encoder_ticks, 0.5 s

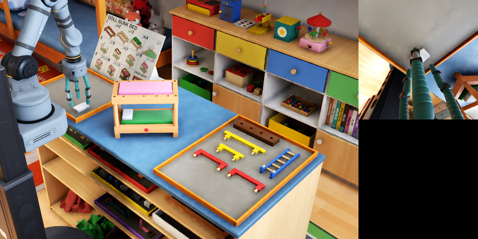R joints -69 58 30 134 -5 18 -83, 382 198 54, 0 0 -100, 100 0 0, 69. Torso joints 736. Base. Camera -576 -1314 1106, 61 57 -55, 69 -73 1
1263,2707,2390,3577,1994,2252,1103,69,736,0,0,2048

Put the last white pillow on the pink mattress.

1256,2719,2460,3578,2016,2170,1119,69,736,0,0,2048
